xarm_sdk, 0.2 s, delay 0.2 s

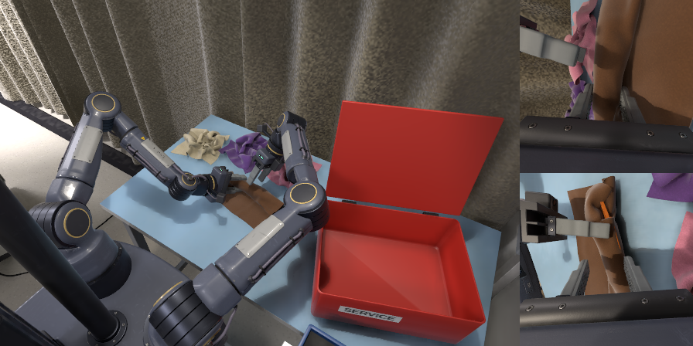R 551 -38 75, -39 31 -87, 88 -16 -45, 50. L 536 16 35, 81 -33 -49, -49 9 -87, 36. Base. Camera -66 -451 868, 59 38 -72, 54 -84 0
right.set_servo_cartesian([551.1, -38.3, 74.8, -152.4, -11.9, 73.2])
right.set_gripper_position(384)
left.set_servo_cartesian([536.1, 16.1, 35.4, -119.5, -5.0, -109.5])
left.set_gripper_position(281)
base.move(0.0, 0.0, 0.0)

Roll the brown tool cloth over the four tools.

right.set_servo_cartesian([547.7, -29.8, 53.4, -152.5, -12.4, 72.9])
right.set_gripper_position(423)
left.set_servo_cartesian([536.3, 16.0, 35.5, -119.3, -5.0, -109.5])
left.set_gripper_position(269)
base.move(0.1, 0.0, 0.0)
